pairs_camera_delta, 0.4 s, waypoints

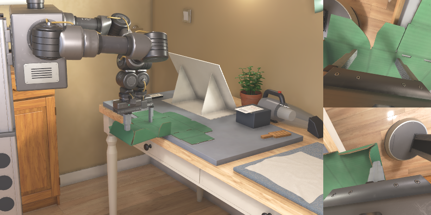R -145 85 1960, -1 96 29, -84 15 -53, 0. L -103 67 2145, -1 96 29, 83 -16 54, 110. Base. Camera 733, 1 -96 -29

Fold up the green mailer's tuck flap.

R: position x=-25 y=-30 z=-26 rotation rx=+0.6 ry=-0.5 rz=-0.2 grip=+1 | L: position x=-3 y=+8 z=+1 rotation rx=-1.5 ry=-0.1 rz=+2.3 | base forward=+0 left=+0 turn_left=+0.0
